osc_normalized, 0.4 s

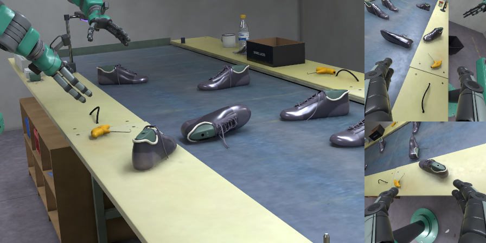R 483 -385 271, 55 50 -67, 32 -87 -38, 112, tips 0 -65 146, 12 64 147, -12 64 147. L 567 290 296, 26 -78 -57, -88 -43 19, 126, tips 0 75 145, 12 -74 147, -12 -74 147. Camera 611 -1995 571, 9 96 -26, 99 -11 -6

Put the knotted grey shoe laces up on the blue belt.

[0.436, 0.145, -0.361, -0.465, 0.071, 0.598, -0.57, 0.000, 0.004, 0.006, 0.000, -0.036, -0.001, 0.000, -0.033, -0.001, 0.000, 0.000, 0.000, 0.000, 0.000, 0.000, -1.00, 0.000, 0.000, 0.000, 0.000, 0.000, 0.000, 0.000, 0.000, 0.000]
